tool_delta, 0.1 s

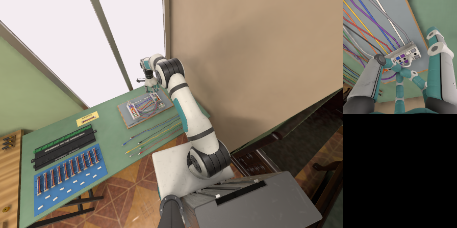R -148 759 683, 8 99 -12, 82 0 57, 2, tips 0 -9 133, 90 -30 145, 5 5 130, -7 8 134, -90 -29 145. Base. Camera 832, 0 85 52, 100 0 0

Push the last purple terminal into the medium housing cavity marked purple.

R502499505500500500498t500506495i500500500m497499498r505494494l500500500 B500500500
